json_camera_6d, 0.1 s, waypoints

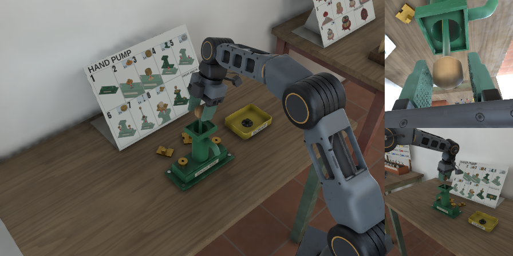R 23 -49 1175, -24 82 51, 64 53 -55, 47. Camera 1009, 0 -73 -69
{"arm": {"position": [0.023, -0.049, 1.175], "rotation": [0.727, -0.199, 0.657, 0.644, 0.530, -0.552], "gripper": 0.047}}

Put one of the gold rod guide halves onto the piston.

{"arm": {"position": [0.021, -0.063, 1.159], "rotation": [0.731, -0.199, 0.653, 0.641, 0.530, -0.555], "gripper": 0.047}}
